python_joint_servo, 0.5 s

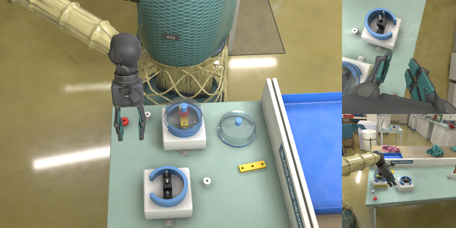R joints 130 33 66 116 95 64 66, 699 -6 144, 43 12 -89, 26 -96 0, 44. Torso joints 438. Camera 1302 241 1065, -59 -13 -80, -21 98 0
arm.servo_j([2.265, 0.569, 1.152, 2.030, 1.653, 1.110, 1.158])
arm.gripper.move(0.044)
torso.move(0.438)

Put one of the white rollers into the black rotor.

arm.servo_j([2.287, 0.589, 1.129, 2.309, 1.564, 1.093, 1.425])
